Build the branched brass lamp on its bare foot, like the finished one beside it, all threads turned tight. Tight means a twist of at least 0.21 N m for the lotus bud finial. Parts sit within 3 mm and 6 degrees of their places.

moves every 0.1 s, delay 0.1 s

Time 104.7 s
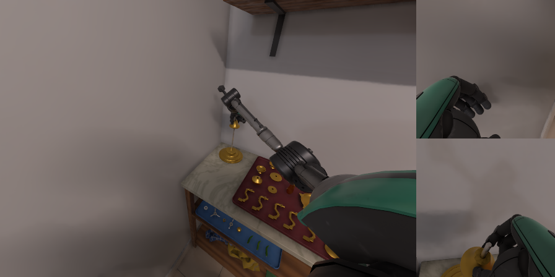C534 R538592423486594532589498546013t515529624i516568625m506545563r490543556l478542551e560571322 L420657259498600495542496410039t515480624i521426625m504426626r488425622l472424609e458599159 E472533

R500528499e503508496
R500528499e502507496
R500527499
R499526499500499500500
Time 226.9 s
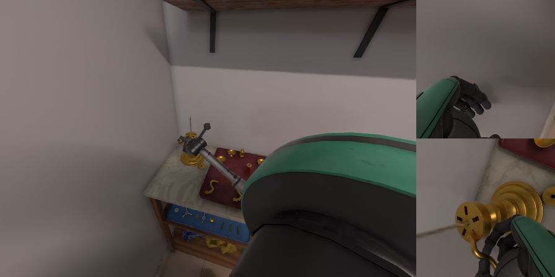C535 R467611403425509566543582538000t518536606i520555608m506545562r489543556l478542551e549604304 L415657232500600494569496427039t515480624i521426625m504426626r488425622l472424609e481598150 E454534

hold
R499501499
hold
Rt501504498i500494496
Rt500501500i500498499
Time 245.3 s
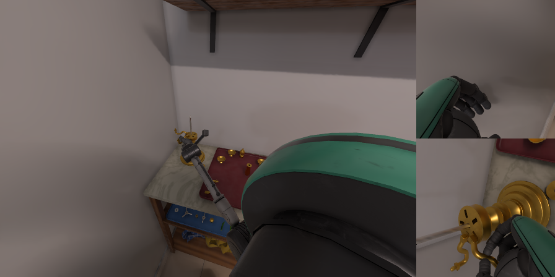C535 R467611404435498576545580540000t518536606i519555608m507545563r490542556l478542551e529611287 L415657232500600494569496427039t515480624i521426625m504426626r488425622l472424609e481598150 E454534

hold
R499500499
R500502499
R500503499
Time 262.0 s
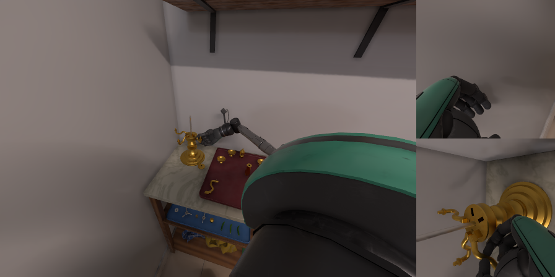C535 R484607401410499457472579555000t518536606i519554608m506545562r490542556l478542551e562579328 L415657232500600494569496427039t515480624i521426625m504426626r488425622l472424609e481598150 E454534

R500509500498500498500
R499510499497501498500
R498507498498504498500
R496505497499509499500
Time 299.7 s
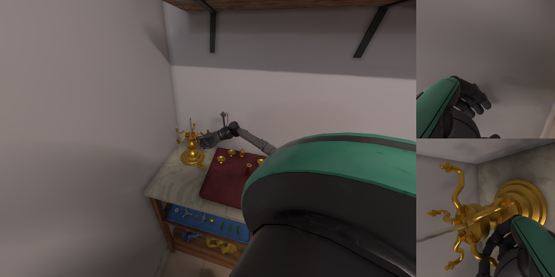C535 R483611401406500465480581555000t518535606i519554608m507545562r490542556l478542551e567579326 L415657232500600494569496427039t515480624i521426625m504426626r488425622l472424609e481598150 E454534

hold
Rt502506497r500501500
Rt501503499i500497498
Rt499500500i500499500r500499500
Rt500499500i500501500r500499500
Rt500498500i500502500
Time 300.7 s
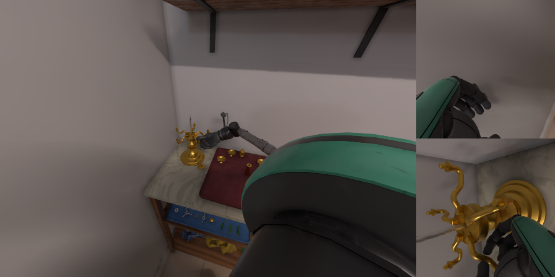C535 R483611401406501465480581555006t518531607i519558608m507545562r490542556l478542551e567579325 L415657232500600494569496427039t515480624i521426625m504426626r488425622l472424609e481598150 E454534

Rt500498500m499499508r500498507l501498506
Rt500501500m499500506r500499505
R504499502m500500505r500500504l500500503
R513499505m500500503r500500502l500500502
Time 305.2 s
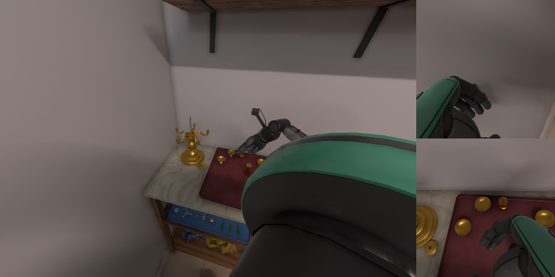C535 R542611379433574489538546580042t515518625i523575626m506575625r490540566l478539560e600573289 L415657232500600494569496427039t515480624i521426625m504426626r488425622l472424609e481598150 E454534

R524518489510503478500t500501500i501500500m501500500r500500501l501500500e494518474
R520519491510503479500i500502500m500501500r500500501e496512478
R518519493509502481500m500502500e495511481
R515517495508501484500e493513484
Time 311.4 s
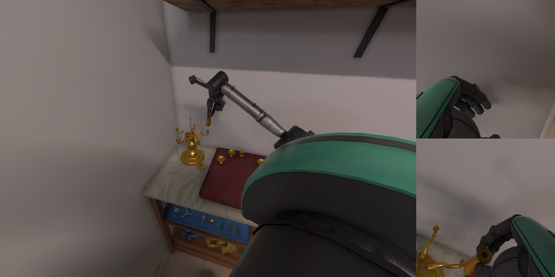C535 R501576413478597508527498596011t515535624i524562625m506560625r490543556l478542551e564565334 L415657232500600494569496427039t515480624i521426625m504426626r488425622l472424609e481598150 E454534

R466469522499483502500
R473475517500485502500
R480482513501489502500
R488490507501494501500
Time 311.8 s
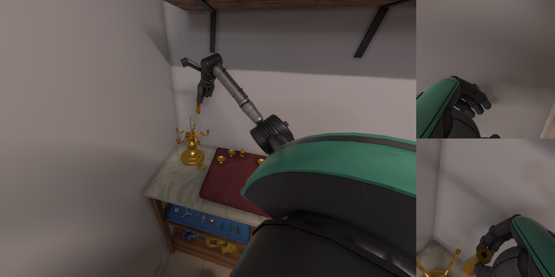C535 R488564422475597500504501600011t515535624i524562625m506560625r490543556l478542551e547559340 L415657232500600494569496427039t515480624i521426625m504426626r488425622l472424609e482598150 E454534

hold
hold
hold
R495499492502500499500
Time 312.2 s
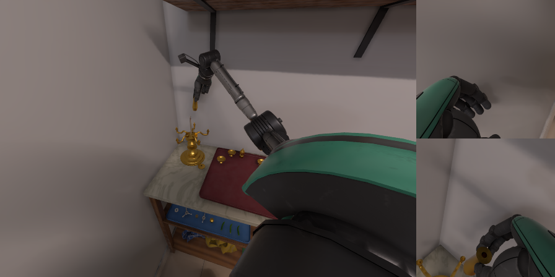C535 R485562424475597499498500600011t515535624i524562625m506560625r490543556l478542551e543557341 L415657232500600494569496427039t515480624i521426625m504426626r488425622l472424609e481598150 E454534

R489500484503500497500
R486500479503500496500
R486500478503500496500
R488500481503500497500
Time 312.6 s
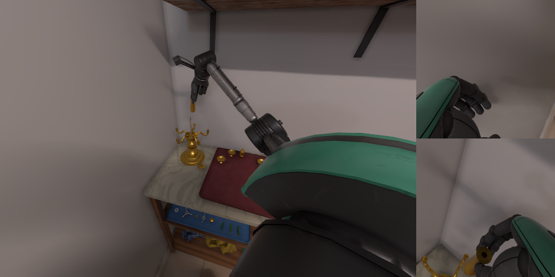C535 R481562419478597503499497600011t515535624i524562625m506560625r490543556l478542551e544560340 L415657232500600494569496427039t515480624i521426625m504426626r488425622l472424609e481598150 E454534

R491500486502500497500
R495501492
R498503497
R500505499500499500500
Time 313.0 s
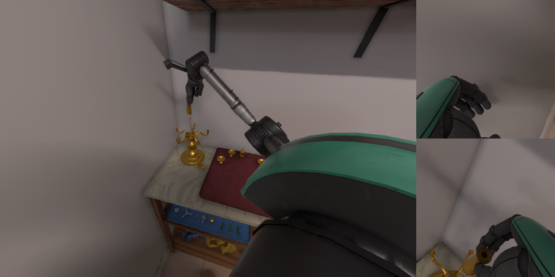C535 R478563413482598506499493600011t515535624i524562625m506560625r490543556l478542551e544562340 L415657232500600494569496427039t515480624i521426625m504426626r488425622l472424609e481598150 E454534

R500505500
R500505500
R500506500
hold
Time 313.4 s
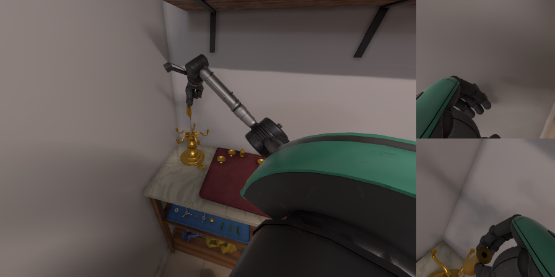C535 R477565413482598506498493600011t515535624i524562625m506560625r490543556l478542551e545563339 L415657232500600494569496427039t515480624i521426625m504426626r488425622l472424609e481598150 E454534

hold
hold
R500503502
R500501503
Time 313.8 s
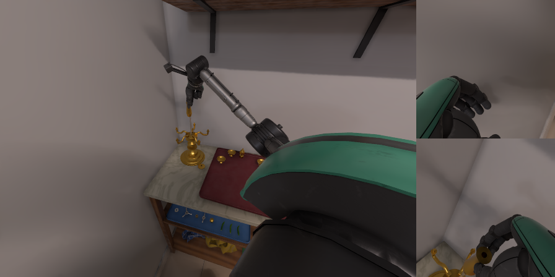C535 R477565413482598507498493600011t516534624i524562625m506560624r490543556l478542551e545563340 L415657232500600494569496427039t515480624i521426625m504426626r488425622l472424609e481598150 E454534

R499501501
R498501498
R499502497
R502502497
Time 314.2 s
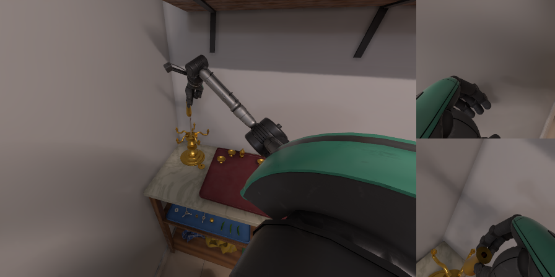C535 R477565413482598506498493600011t516534624i524562625m506560624r490543556l478542551e545563340 L415657232500600494569496427039t515480624i521426625m504426626r488425622l472424609e481598150 E454534

R504502499
R503502502
R501502504
R498503504t502520493i497486495m500493497
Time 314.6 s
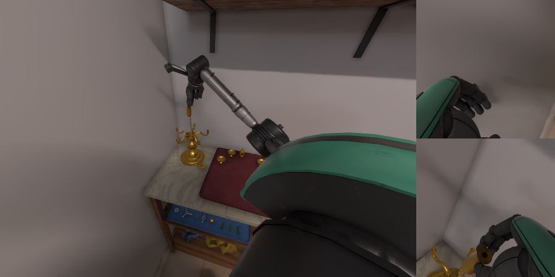C535 R478565413482598507498493600011t516535624i524562625m506559624r490543556l478542551e546563340 L415657232500600494569496427039t515480624i521426625m504426626r488425622l472424609e481598150 E454534

R498504501
R499504499
hold
hold
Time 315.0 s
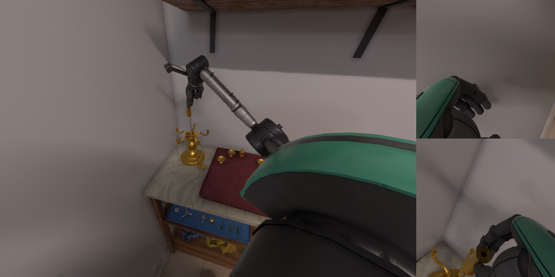C535 R478565413482598507498493600011t517534624i524562625m506558624r490543556l478542551e545563340 L415657232500600494569496427039t515480624i521426625m504426626r488425622l472424609e481598150 E454534

R500505501
hold
R500503501
R500498501
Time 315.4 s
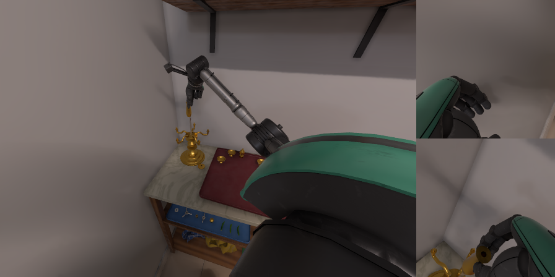C535 R478565413482598507498493600011t517534624i524562625m506558624r490543556l478542551e545563340 L415657232500600494569496427039t515480624i521426625m504426626r488425622l472424609e481598150 E454534

R500492503
R504488509t500520493m500494498
R510488514
R514492518
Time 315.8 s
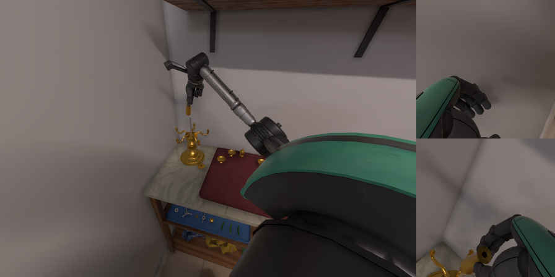C535 R478563414482598506498494600010t516535624i524562625m506558624r490543556l478542551e544561340 L415657232500600494569496427039t515480624i521426625m504426626r488425622l472424609e481598150 E454534

R515495520
R514497520
R512498517
R507499510
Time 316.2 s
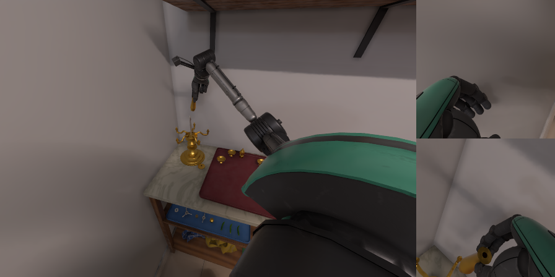C535 R484561423482598506498494600010t515535624i524562625m506558624r490543556l478542551e543558341 L415657232500600494569496427039t515480624i521426625m504426626r488425622l472424609e481598150 E454534

hold
hold
hold
hold
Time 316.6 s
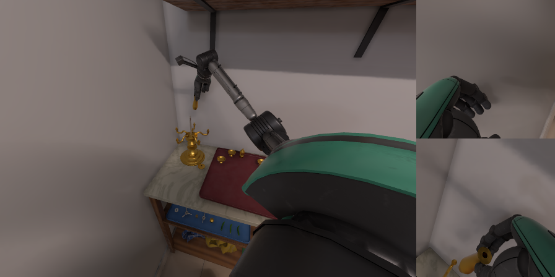C535 R486561425482598506498494600010t515535624i524562625m506558624r490543556l478542551e543558341 L415657232500600494569496427039t515480624i521426625m504426626r488425622l472424609e481598150 E454534

R494500492501501497500e502499500
R488501483501501494500
R485502478502501493500
R484502477502501492500
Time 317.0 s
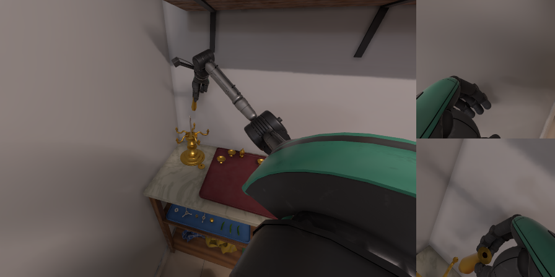C535 R484562422486599507498493600010t515535624i524562625m507558624r490543556l478542551e543558341 L415657232500600494569496427039t515480624i521426625m504426626r488425622l472424609e481598150 E454534

R486502480501500493500t503519493i498485495
R489501484500500495500
R494502491500500497500
R498504497
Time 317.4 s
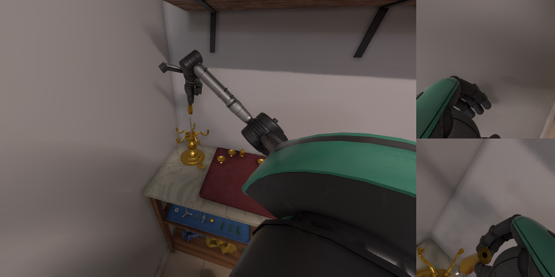C535 R478563414496599509498491600010t515535624i525562625m507558624r490543556l478542551e541559341 L415657232500600494569496427039t515480624i521426625m504426626r488425622l472424609e482598150 E454534

R501505499
R501505500
R500505500
R500506500
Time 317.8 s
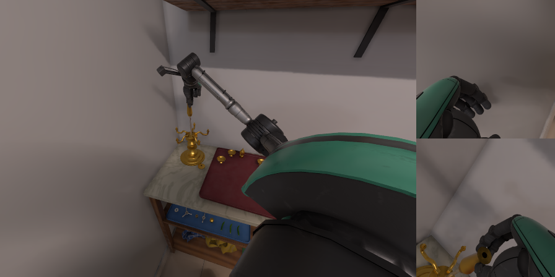C535 R478565413497600510498490600010t515535624i525562625m507558624r490543556l478542551e541560340 L415657232500600494569496427039t515480624i521426625m504426626r488425622l472424609e481598150 E454534

Rt504519493i496485494
hold
R500499499
hold
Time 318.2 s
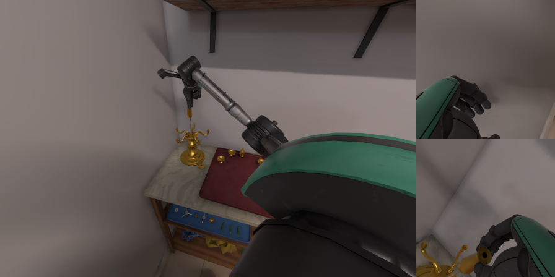C535 R478567413497600509498490600010t515535624i524562625m507558624r490543556l478542551e542561340 L415657232500600494569496427039t515480624i521426625m504426626r488425622l472424609e481598150 E454534

hold
hold
R500502500
R500504500
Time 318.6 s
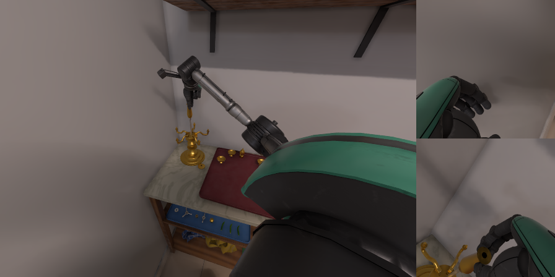C535 R478567413497600509498491600010t516535624i523562625m506557624r490543556l478542551e542561340 L415657232500600494569496427039t515480624i521426625m504426626r488425622l472424609e481598150 E454534

R500503499
R500500499
hold
hold
R500510499
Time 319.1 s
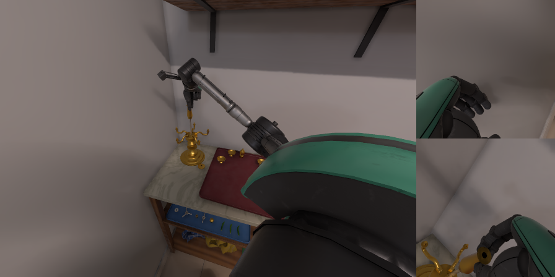C535 R478569413497600509498491600010t516535624i523562625m506557624r490543556l478542551e542562340 L415657232500600494569496427039t515480624i521426625m504426626r488425622l472424609e481598150 E454534

R500521499
R500526500
R500526500
R499527499t501519493m499496498
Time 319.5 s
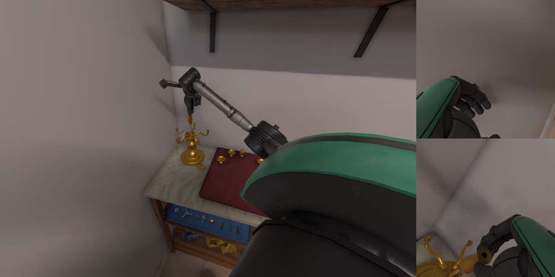C535 R478577413497600509498490600010t516535624i523562625m506557624r490543556l478542551e544564339 L415657232500600494569496427039t515480624i521426625m504426626r488425622l472424609e481598150 E454534

R499526498
R500525498
R500524499
R500518499
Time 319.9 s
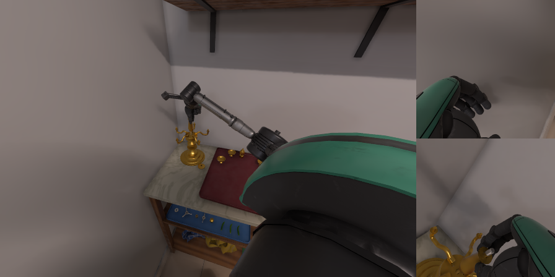C535 R478589413497600510498490600010t515536624i523563625m505558624r490543556l478542551e547569337 L415657232500600494569496427039t515480624i521426625m504426626r488425622l472424609e481598150 E454534

R500512499
R500508499
R500507499
R500504499
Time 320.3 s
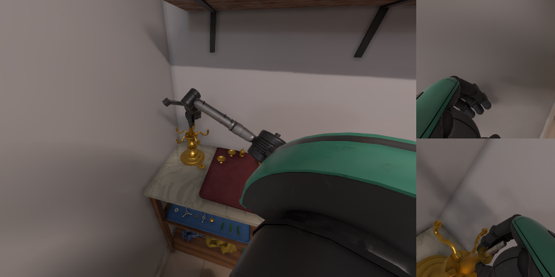C535 R478594413497600509498490600010t514536624i523563625m505558624r490543556l478542551e547571336 L415657232500600494569496427039t515480624i521426625m504426626r488425622l472424609e481598150 E454534

hold
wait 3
R500502499t502509497i499491497m500497499
Rt501500500i500499500m500499500
Rt500499500i500501500m500501500
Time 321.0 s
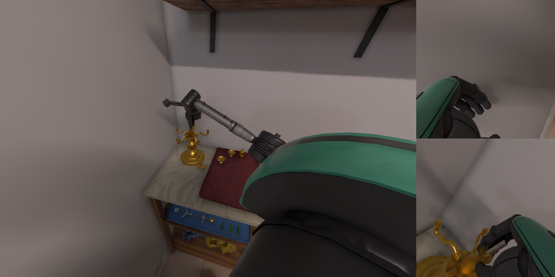C535 R478595414497599510498490599010t514535624i523563625m505558624r490543556l478542551e548571336 L415657232500600494569496427039t515480624i521426625m504426626r488425622l472424609e481598150 E454534

Rt500498500i500501500m500502500
Rt500498500i499501500m500503500
Rt500497500i499502500m500503500
Rt500491500i500508499m500510500r500499504l500498502
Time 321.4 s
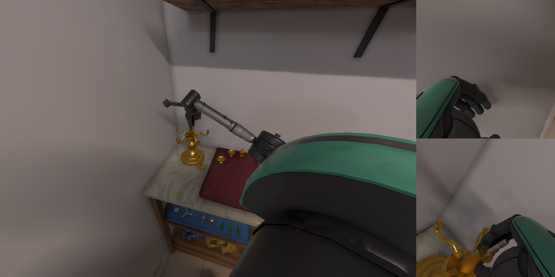C535 R478595413497599510498490600015t514533624i523566626m505560624r490543556l478542551e548571336 L415657232500600494569496427039t515480624i521426625m504426626r488425622l472424609e481598150 E454534

Rt500488500i501512499m501516500l501497503
Ri501508500m501511501r500497504l501498505
Rt501494500i501501500r500499505
Rm500500501r500499505l500499503
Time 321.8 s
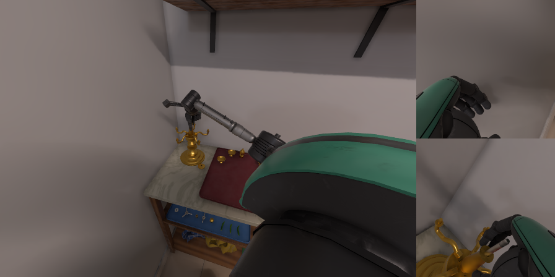C535 R478595413497600510498490600039t514522624i523576625m506575625r490541560l479539554e548571336 L415657232500600494569496427039t515480624i521426625m504426626r488425622l472424609e481598150 E454534

Rm500499500r500500504l500500502
Rl500500502
hold
Rr500500501l500500501
Rl500500501
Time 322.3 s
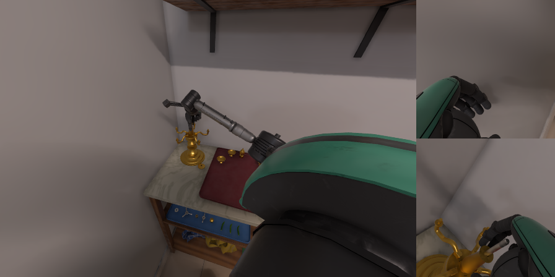C535 R478595413497600510498490600040t515520624i524574625m506574625r490540566l478539559e548571336 L415657232500600494569496427039t515480624i521426625m504426626r488425622l472424609e481598150 E454534

hold
R504494500t500494500i500506500m500506500e505495501
R512485499t500490500i500510500m500510500e511491502
R523479496
R533479492
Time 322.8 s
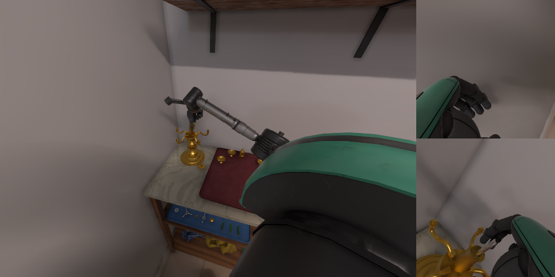C535 R481591413497599510498490600054t515513624i524582625m506582625r490540566l478539559e550569336 L415657232500600494569496427039t515480624i521426625m504426626r488425622l472424609e482598150 E454534

R541485491499502500500
R545495491498506501500
R540508493496511503500
R531522497495515504500
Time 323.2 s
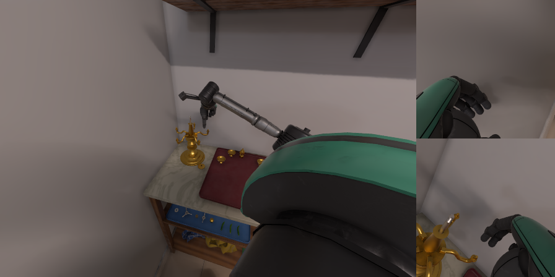C535 R498587410496600509504491600059t515510624i524584625m506584625r490540566l478539559e565564334 L415657232500600494569496427039t515480624i521426625m504426626r488425622l472424609e481598150 E454534

R525534499495516504500
R523542499495515503500
R523546496496510501500e514499492
R524546493497503500500
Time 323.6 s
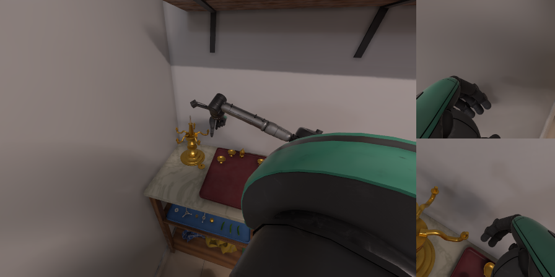C535 R509602408492600503526500596059t515510624i524584625m506584625r490540566l478539559e573564330 L415657232500600494569496427039t515480624i521426625m504426626r488425622l472424609e482598150 E454534

R523545489498497498500
R522545487499492497500
R521544486500489496500
R521541486500489496500
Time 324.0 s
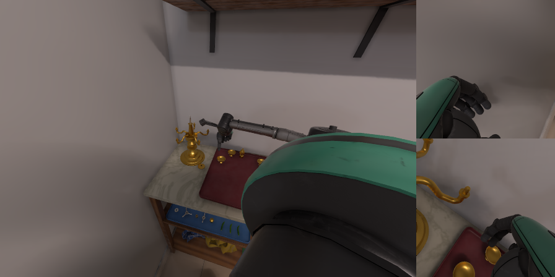C535 R519622404495600500520501598059t515510624i524584625m506584625r490540566l478539559e581560326 L415657232500600494569496427039t515480624i521426625m504426626r488425622l472424609e481598150 E454534

R518536488500491497500
R514529491500493498500
R509518495500495499500
hold
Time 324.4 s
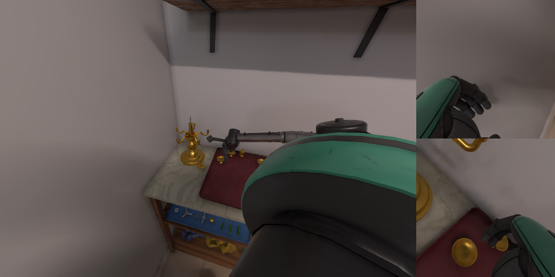C535 R526636400499600500508500600059t515510624i524584625m506584625r490540566l478539559e585553324 L415657232500600494569496427039t515480624i521426625m504426626r488425622l472424609e481598150 E454534

R500501499
hold
hold
hold
R496506506
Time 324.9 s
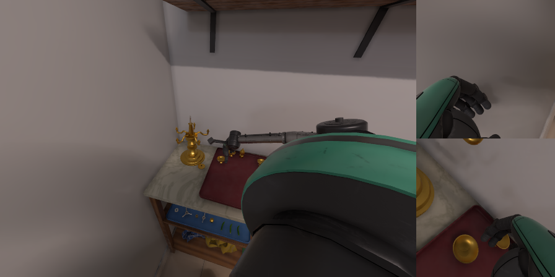C535 R527637399500600500507500600059t515510624i524584625m506584625r490540566l478539559e585553324 L415657232500600494569496427039t515480624i521426625m504426626r488425622l472424609e481598150 E454534

R489512511
R486515511
R489515508500500499500
R494514504
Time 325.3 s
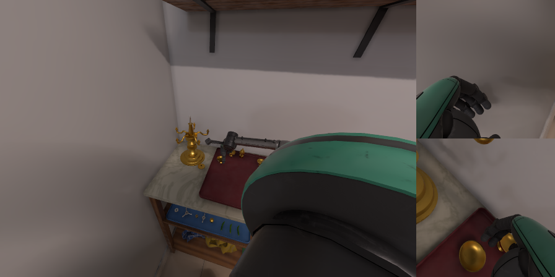C535 R523641403499600500507500600060t515510624i524584625m506584625r490540566l478539559e582565323 L415657232500600494569496427039t515480624i521426625m504426626r488425622l472424609e481598150 E454534

R497511501
R499510500
R500510500
hold
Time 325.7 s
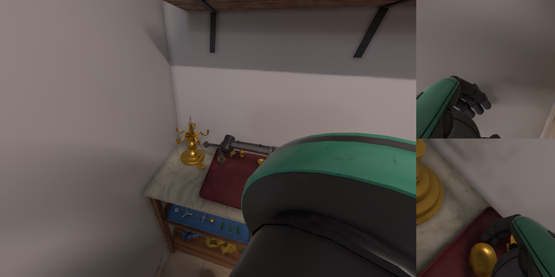C535 R522646404500600500507500600060t515510624i524584625m506584625r490540566l478539559e579572322 L415657232500600494569496427039t515480624i521426625m504426626r488425622l472424609e481598150 E454534

R500502500
hold
hold
Rt500507500i500495500m500495500
hold
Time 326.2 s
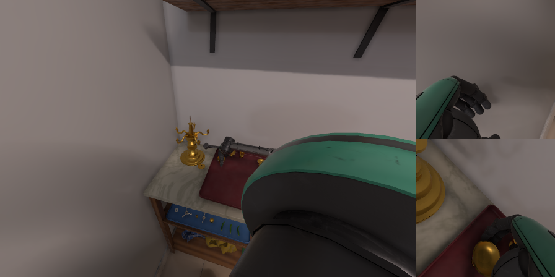C535 R522648404500600500507500600059t515510624i524584625m506584625r490540566l478539559e578573322 L415657232500600494569496427039t515480624i521426625m504426626r488425622l472424609e481598150 E454534

Ri500495500m500495500
Rt500504500i500495500m500495500
Rt500503500i500495500m500495500
Rt500503500i500495500m500495500
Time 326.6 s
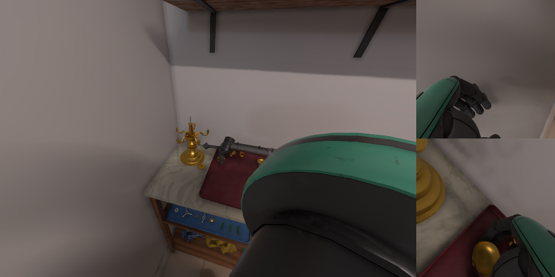C535 R522648404500600500507500600046t515517624i524578625m506578625r490540566l478539559e578573322 L415657232500600494569496427039t515480624i521426625m504426626r488425622l472424609e481598150 E454534

Rt500503500i500495500m500495500
Rt500503500i500495500m500495500
Rt500503500i500495500m500495500
Rt500504500i500495500m500495500
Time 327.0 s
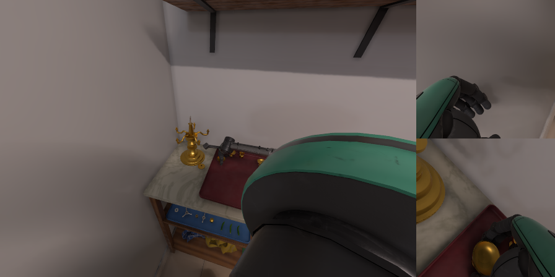C535 R522648404500600500507500600035t515521624i524570625m506570625r490540566l478539559e578573322 L415657232500600494569496427039t515480624i521426625m504426626r488425622l472424609e481598150 E454534

Ri500495500m500495500
Rt500499500i499500500m500495500
Rm500495500
Ri500501500m500495500
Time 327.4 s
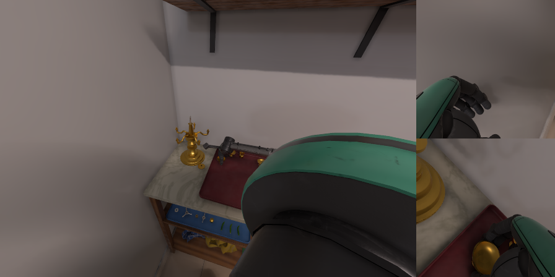C535 R522648404500600500507500600030t515521624i524568626m506564625r490540566l478539559e578573322 L415657232500600494569496427039t515480624i521426625m504426626r488425622l472424609e481598150 E454534

Rm500495500
Rm500495500
Rm500497500
Rt500505500i499497500m500498499r500500499
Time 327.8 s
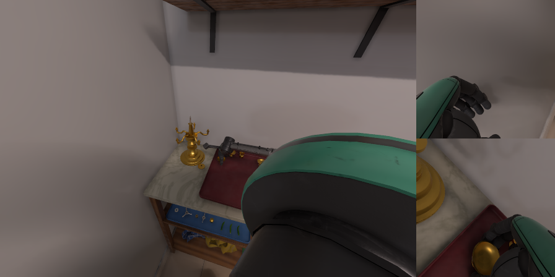C535 R522648404500600500507500600029t515520624i524569626m506559626r490540566l478539559e578573322 L415657232500600494569496427039t515480624i521426625m504426626r488425622l472424609e481598150 E454534

Rt500507499i499497499r500500497l501501498
hold
Rt500507499i500497499m500496498r500500497l501500497
Rt500507499i500496500m500495498r500500497l500500498
Rt500508499l500500498
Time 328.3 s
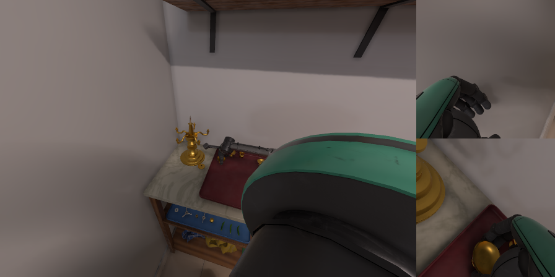C535 R522648404500600500507500600025t515523624i523567625m506559625r490540563l479539557e578573322 L415657232500600494569496427039t515480624i521426625m504426626r488425622l472424609e481598150 E454534

Rr500500497l500500498
Rl501501498
R500492500r500501497l501501498
R500480500
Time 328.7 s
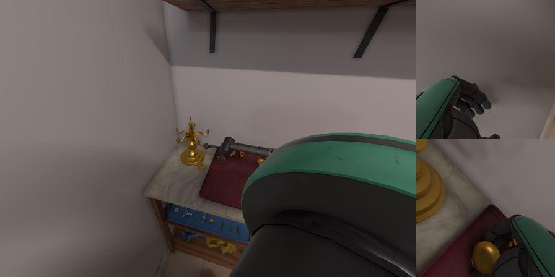C535 R522648404500600500507500600024t515523624i524566626m506559625r491540560l479540554e578573322 L415657232500600494569496427039t515480624i521426625m504426626r488425622l472424609e481598150 E454534

R500468501r499501498l500501498
R500458501500501500500t501509499i499496499
R498453503500504497500i499495499m500494498r499501499l499501499
R496452508501508493500t501511498r500501499
